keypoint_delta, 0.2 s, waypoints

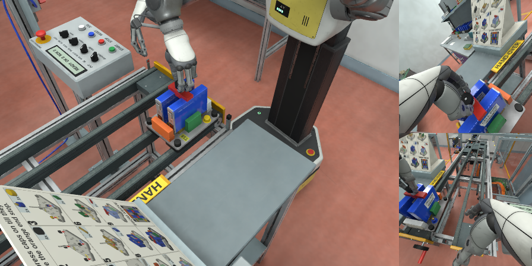R -146 642 926, 49 85 -19, -74 30 -60, 104, tips 9 -10 133, 25 112 135, 7 113 135, -11 113 131. L -58 626 696, 0 100 0, -49 0 87, 27, tips 15 -27 134, 25 -70 135, 7 -71 135, -11 -44 71. Base. Camera 815, 0 78 63, 100 0 0

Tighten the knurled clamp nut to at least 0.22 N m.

R501500500500500500500499500 L502499500520500490478500510t501484496i499506498m500508497r500500497 B500500500
